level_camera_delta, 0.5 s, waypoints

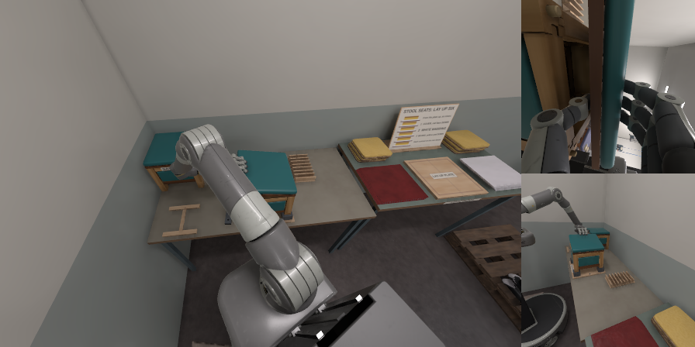R -90 666 600, 97 19 13, 19 -98 2, 39, tips 0 -34 176, 30 28 178, 0 28 178, -30 28 178. Base. Head -32 49. Camera 970, 0 75 66, 100 0 0

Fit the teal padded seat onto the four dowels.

R489506497501500490507t500495500i500505500m500505500r500504500 B500500500 E501500
